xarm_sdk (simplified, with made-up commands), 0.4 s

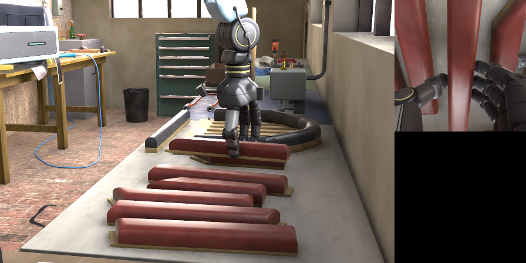R 617 341 78, 1 4 -100, -3 100 4, 39, tips 0 -32 174, 30 30 177, 0 31 177, -30 31 177. Camera 1007 -845 394, -38 90 -22, 92 39 0
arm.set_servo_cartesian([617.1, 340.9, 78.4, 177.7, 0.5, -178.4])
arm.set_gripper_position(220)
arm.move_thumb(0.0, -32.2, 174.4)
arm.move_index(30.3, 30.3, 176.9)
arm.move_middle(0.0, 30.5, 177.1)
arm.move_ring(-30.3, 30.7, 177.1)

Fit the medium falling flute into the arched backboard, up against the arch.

arm.set_servo_cartesian([600.8, 374.1, 113.1, 177.7, 0.3, -192.9])
arm.set_gripper_position(136)
arm.move_thumb(0.0, -5.1, 165.2)
arm.move_index(30.3, 14.7, 172.8)
arm.move_middle(0.0, 15.3, 173.2)
arm.move_ring(-30.3, 15.4, 173.3)
